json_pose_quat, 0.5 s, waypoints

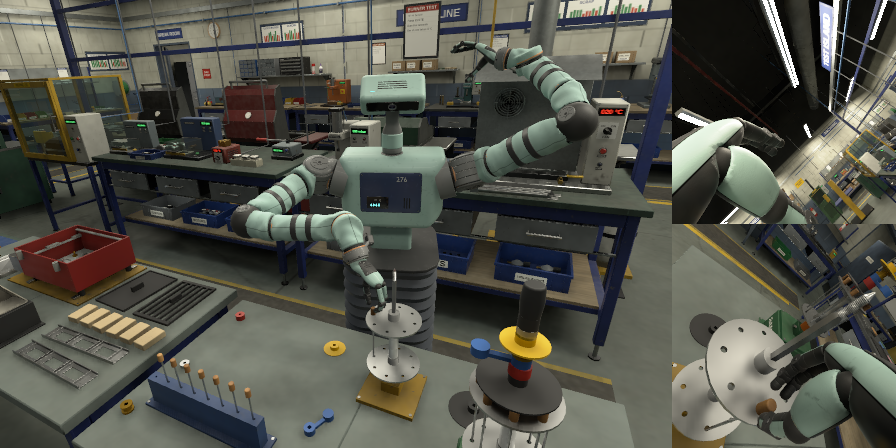R 423 -19 260, 4 -1 -100, 71 70 2, 23, tips 13 21 105, 20 57 105, 6 57 105. L -152 208 791, -39 -78 -50, 25 43 -87, 81, tips 13 10 103, 18 -89 104, 3 -90 105. Base. Camera 1212 62 812, -90 -19 -39, -19 98 -4
{"right": {"position": [0.423, -0.019, 0.260], "rotation": [0.023, 0.386, 0.922, 0.003], "gripper": 0.023, "thumb": [0.013, 0.021, 0.105], "index": [0.020, 0.057, 0.105], "middle": [0.006, 0.057, 0.105]}, "left": {"position": [-0.152, 0.208, 0.791], "rotation": [0.106, -0.212, -0.839, 0.489], "gripper": 0.081, "thumb": [0.013, 0.010, 0.103], "index": [0.018, -0.089, 0.104], "middle": [0.003, -0.090, 0.105]}, "base": [0.000, 0.000, 0.000]}

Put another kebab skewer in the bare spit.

{"right": {"position": [0.432, -0.087, 0.299], "rotation": [0.024, 0.410, 0.912, 0.003], "index": [0.020, 0.057, 0.106], "middle": [0.006, 0.058, 0.105]}, "left": {"position": [-0.153, 0.209, 0.791]}}
